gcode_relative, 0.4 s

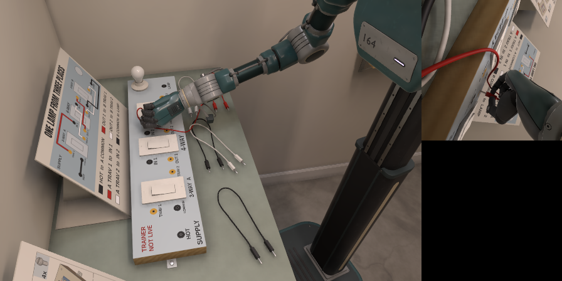R 486 -412 67, 65 -66 -37, 71 70 -1, 0, tips 15 36 106, 18 56 109, 6 45 63, -10 43 56, -22 42 51. Base. Camera 609 394 787, -28 -63 -72, -92 39 1

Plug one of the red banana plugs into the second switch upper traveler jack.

G91 G1 X1.7 Y-1.0 Z3.7
